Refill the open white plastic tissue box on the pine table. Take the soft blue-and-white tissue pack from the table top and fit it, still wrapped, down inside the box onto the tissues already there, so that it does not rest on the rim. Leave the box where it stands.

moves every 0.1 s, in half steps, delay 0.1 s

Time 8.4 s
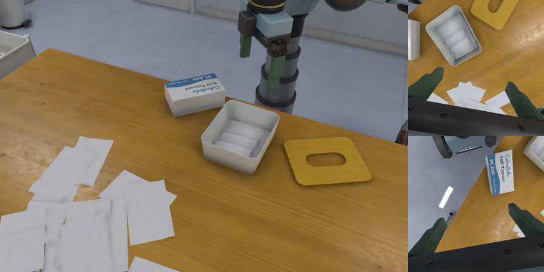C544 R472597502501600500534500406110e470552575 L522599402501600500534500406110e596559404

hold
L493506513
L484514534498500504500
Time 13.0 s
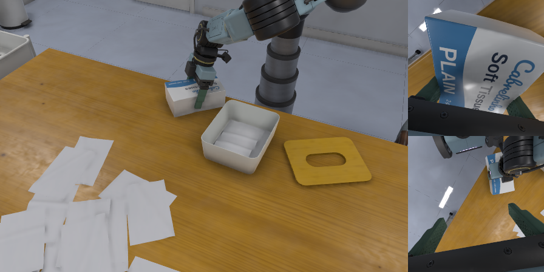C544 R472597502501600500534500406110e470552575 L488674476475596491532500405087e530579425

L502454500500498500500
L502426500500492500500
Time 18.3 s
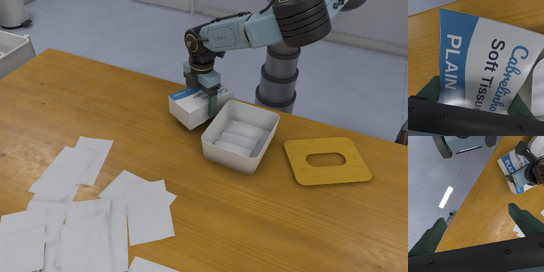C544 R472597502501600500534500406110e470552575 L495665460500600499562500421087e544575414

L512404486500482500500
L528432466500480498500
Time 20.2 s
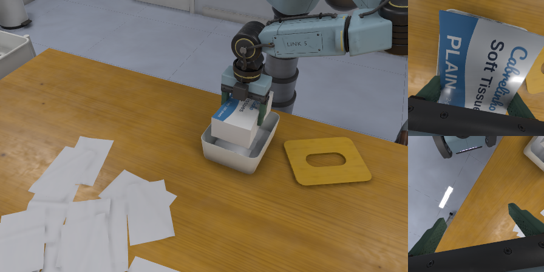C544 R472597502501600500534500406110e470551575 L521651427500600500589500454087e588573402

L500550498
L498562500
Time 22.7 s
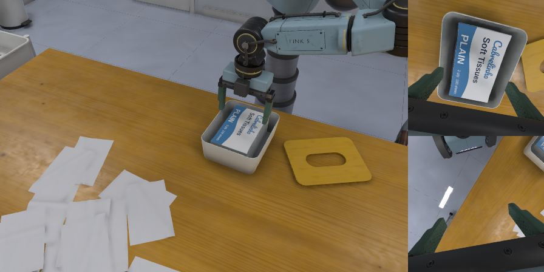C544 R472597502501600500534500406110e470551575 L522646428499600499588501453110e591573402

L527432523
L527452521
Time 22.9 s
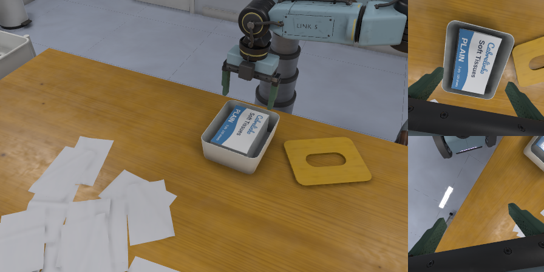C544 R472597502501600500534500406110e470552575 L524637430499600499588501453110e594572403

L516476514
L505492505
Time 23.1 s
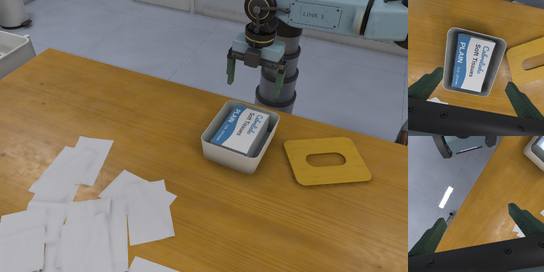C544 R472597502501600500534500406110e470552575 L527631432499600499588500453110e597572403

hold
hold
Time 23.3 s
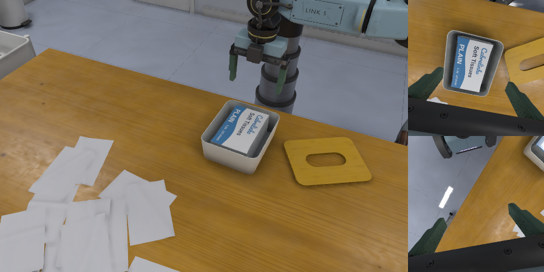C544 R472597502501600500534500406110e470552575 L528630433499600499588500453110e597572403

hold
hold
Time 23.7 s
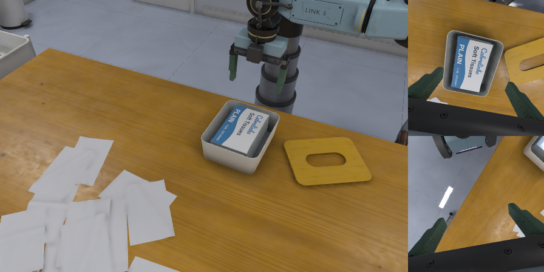C544 R472597502501600500534500406110e470551575 L528630433499600499588500453110e597572403

hold
hold
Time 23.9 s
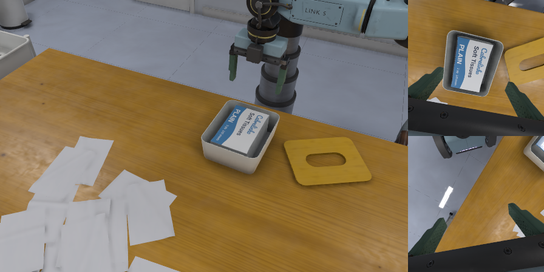C544 R472597502501600500534500406110e470551575 L528630433499600499588500453110e597572403

hold
hold
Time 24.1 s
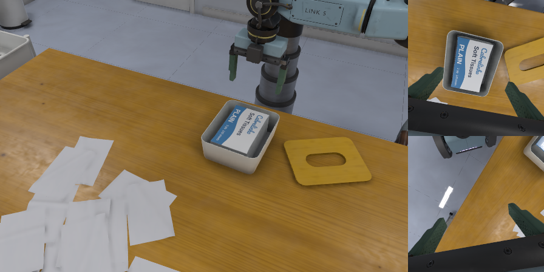C544 R472597502501600500534500406110e470551575 L528630433499600499588500453110e597572403

done
